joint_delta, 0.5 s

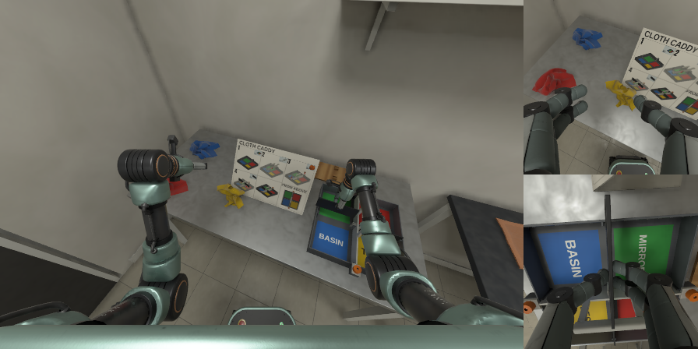R joints 23 14 81 12 -103 20, 543 -337 954, 3 -1 -100, 92 -38 3, 0, tips 0 -9 145, 12 8 147, -12 8 147. L joints 16 0 132 0 -104 90, 546 238 1191, 69 0 -72, 0 -100 0, 59, tips 0 39 146, 12 -38 147, -12 -38 147. Torso joints 861. Base. Head 0 49. Camera 133 -1 1620, 66 0 -75, 0 -100 0

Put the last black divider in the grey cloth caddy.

R485516494516520489500t500513494i500491495m500490495 L500501500501500501501t500500500i500500500m500500500
